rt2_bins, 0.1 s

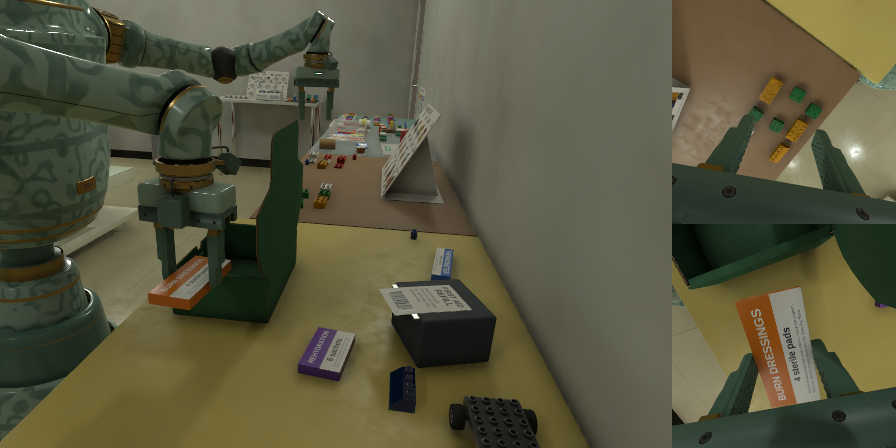R 485 -293 904, 0 -1 -100, 99 -10 0, 55. L 544 404 1038, 0 0 -100, -94 -33 0, 60. Base. Camera 717 -823 1176, -8 94 -33, 99 10 5

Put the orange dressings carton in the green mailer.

0 128 149 128 128 128 131 134 128 128 128 128 128 128 116 128 128 128
